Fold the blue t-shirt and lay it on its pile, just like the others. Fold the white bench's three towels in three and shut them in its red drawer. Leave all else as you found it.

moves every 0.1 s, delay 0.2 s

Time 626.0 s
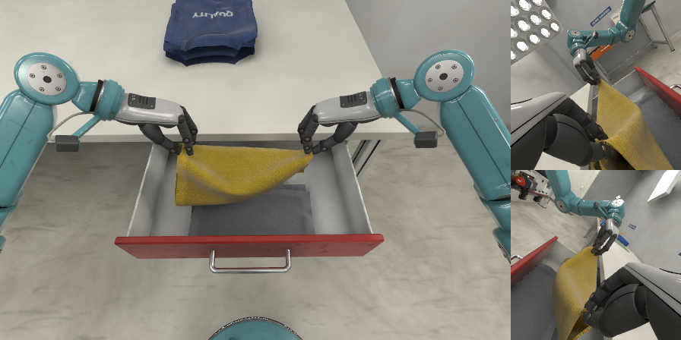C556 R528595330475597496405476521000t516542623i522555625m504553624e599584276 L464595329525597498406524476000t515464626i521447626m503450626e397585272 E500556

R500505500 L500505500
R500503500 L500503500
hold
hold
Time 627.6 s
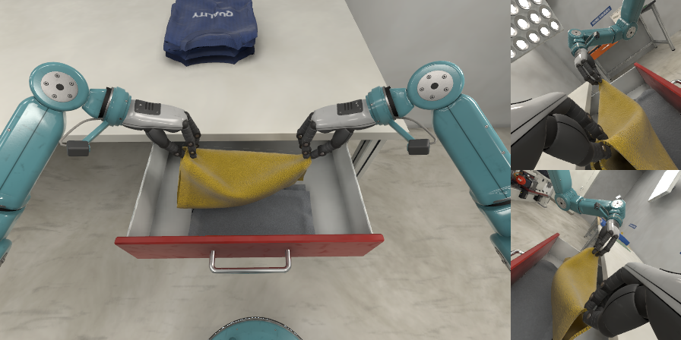C556 R528600330475597496405476521000t516542623i522555625m504553624e598586274 L465600331526596497406525476000t515464626i521447626m503450626e398586272 E500556

R501507501 L501507506
R500508502 L501508506
R500509501 L501509505500500499500
R500511500500500501500 L501510503
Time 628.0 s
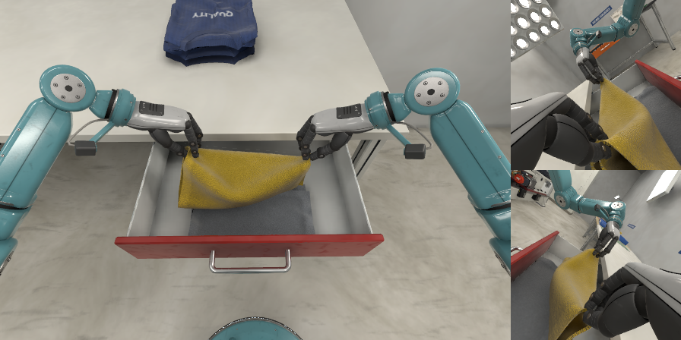C556 R528602331474596497406475522000t516542623i522555625m504553624e598587273 L465602333526596498406525476000t515464626i521447626m503450626e399587272 E500556

R501512500 L501512502
R501513500499500501500 L501513500500500499500
R500514499498500501500 L501514499499500499500
R500515497498500501500 L501515497498499498500
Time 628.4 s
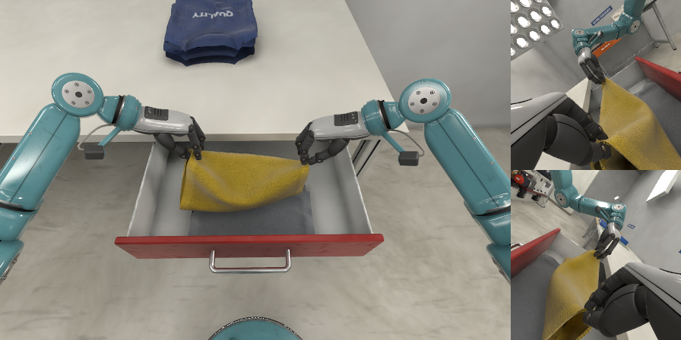C556 R528607331473596497406474522000t516542623i522555625m504553624e598588272 L466607335527596498406526476000t515464626i521447626m503450626e401588272 E500556

R500514496498500501500 L501515496498500498500
R500514495498500502500 L500514495498500499500
R500514495498500502500 L500514496498500499500
R500513495 L500513495
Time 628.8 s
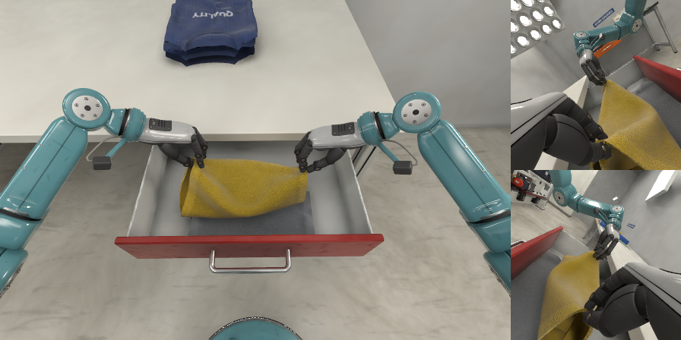C556 R528613330471596494406473522000t516542623i522555625m504553624e597590270 L466613333530595495407528476000t515464626i521447626m503450626e401590270 E500556

R500512495499500501500 L500512494499500499500
R500511495499500501500 L500510494499500499500
R500510495499501501500 L500510494
R500508495499501501500 L500508494499499499500
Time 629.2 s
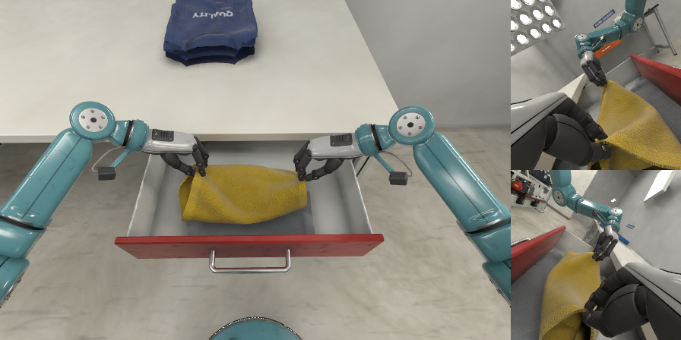C556 R528619328469595492407471523000t516542623i522555625m504553624e597592267 L466619331531595493408529475000t515464626i521447626m503450626e402592267 E500556

R501507495 L500507494
R501506495499500501500 L501506494499500499500
R500505496 L501506495
R500505497 L500505496
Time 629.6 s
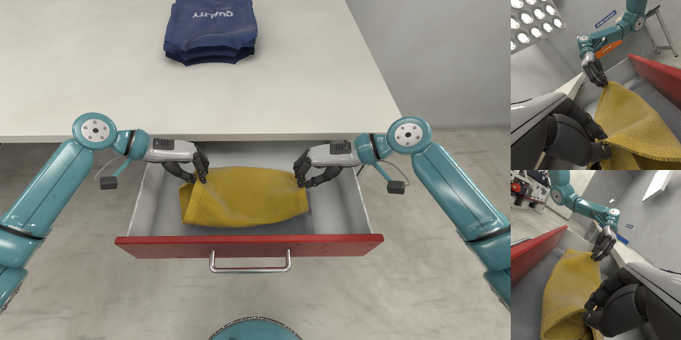C556 R528622325468594492408471524000t516542623i522555625m504553624e597594264 L466622328532594492408529474000t515464626i521447626m503450626e401594264 E500556

R500504497 L500504496500500499500
R500503497 L500503496
R500503497 L500502497
R500502498500500501500 L500501498
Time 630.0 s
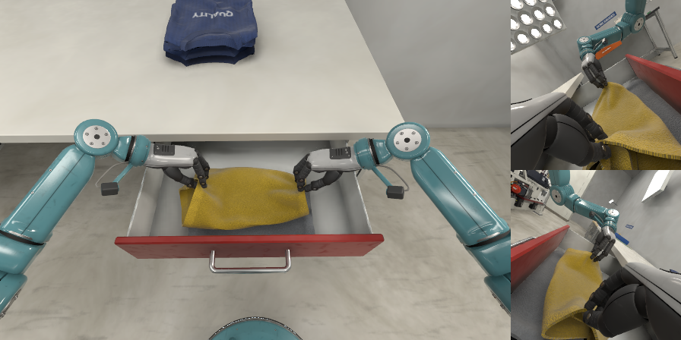C556 R528624324467594491408470524000t516542623i522555625m504553624e597595262 L467624326534594492408531474000t515464626i521447626m503450627e401595262 E500556

hold
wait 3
R500501500499500500500
R499502500
R499504499499499501500
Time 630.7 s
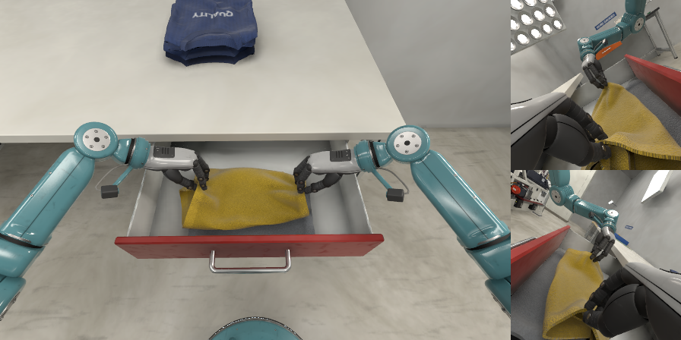C556 R528625323466594491408469524000t516542623i522555625m504553624e597595261 L466624326534594492408531474000t515464626i521447626m503450627e401595261 E500556

R499505498
R499506498499499501500
R499507498499499502500
R499507498499499502500
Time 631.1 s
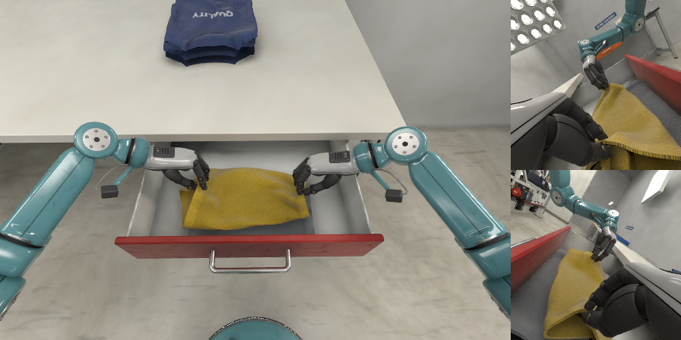C556 R528626323466593489408469524000t516542623i522555625m504553624e597595261 L466624326534594492408531474000t515464626i521447626m503450627e401595261 E500556

R499506499499499501500
R499504499
R500503499
hold
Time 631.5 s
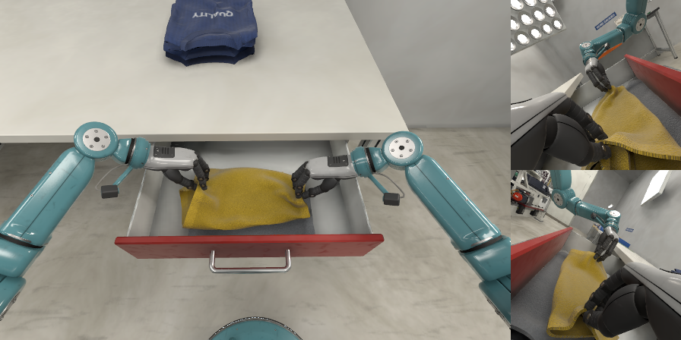C556 R527629322464592487408467523000t516542623i522555625m504553624e595596261 L467624326534594492408531474000t515464626i521447626m503450626e401595261 E500556

R501500500499499500500m500497499
Rt500508497i499493497m500498499
R501500500t499499500i499499500m500503501
Rt499494501i500503500m500505501
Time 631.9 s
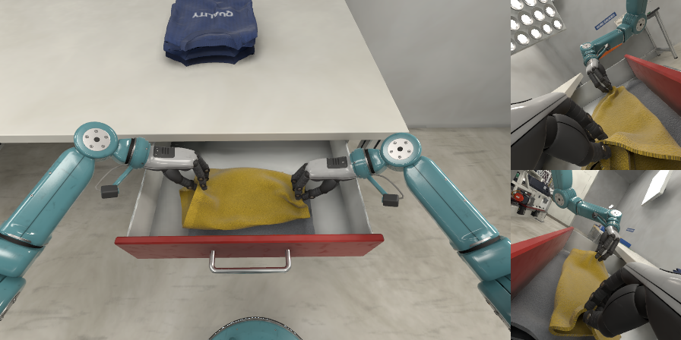C556 R527630322464592487408467523000t516542623i522555625m504553624e595596261 L467624326534594492408531474000t515464626i521447626m503450626e401595261 E500556

R502500500499499499500t499493501i500504500m500506501
R503500500t500491501i500506500m500507501
R503500500499499498500t500495500i500504500m500503500
R504500499t500494500i500505500m500505500
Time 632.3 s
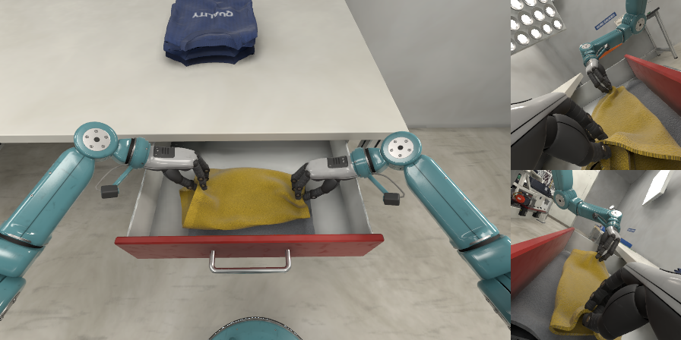C556 R528630322464592485408468522005t515537624i521557625m504557625e595596262 L467624326534594492408531474000t515464626i521447626m503450627e401595261 E500556

R504500499499499499500t500498500i500502500m500502500
R504500499499499499500t500495500i500505500m500505500
R503500499499499498500t500497500i500503500m500503500
R503500499499499498500t500495500i500505500m500505500
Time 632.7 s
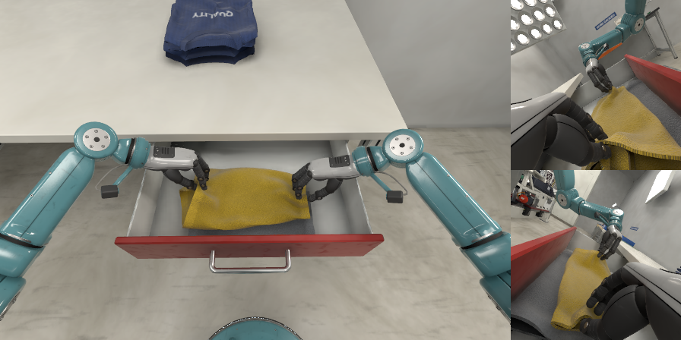C556 R529630321466593484407470521017t515531624i521563625m504563625e596595262 L467624326534594492408531474000t515464626i521447626m503450627e401595261 E500556

R503500499499499499500t500497500i500503500m500503500
R503500499t500497500i500503500m500503500
R502500499499499500500t501497500i500502500m500502500
R502500499
